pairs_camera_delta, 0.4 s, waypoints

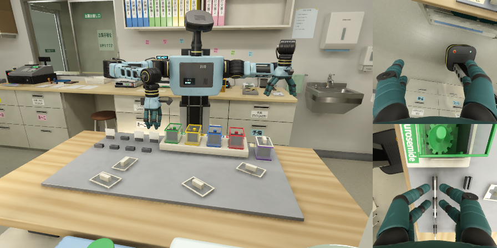R -149 4 975, 0 94 33, -18 33 -93, 16, tips 18 -16 131, 19 16 131, -19 16 131, -19 -16 131. L 476 -158 1087, 0 94 34, -100 -1 0, 112, tips 19 66 131, 19 -66 131, -19 -66 131, -19 66 131. Base. Camera 1281, 0 -94 -34

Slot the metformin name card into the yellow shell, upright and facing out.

R: position x=+0 y=+21 z=+8 rotation rx=-0.1 ry=+0.2 rz=+0.1 grip=-1 thumb thumb_x=+0 thumb_y=+0 thumb_z=+0 index index_x=+0 index_y=+0 index_z=+0 middle middle_x=+0 middle_y=+0 middle_z=+0 ring ring_x=+0 ring_y=+0 ring_z=+0 | L: position x=+0 y=+0 z=+0 rotation rx=+0.0 ry=+0.0 rz=-0.1 | base forward=+0 left=+0 turn_left=+0.0
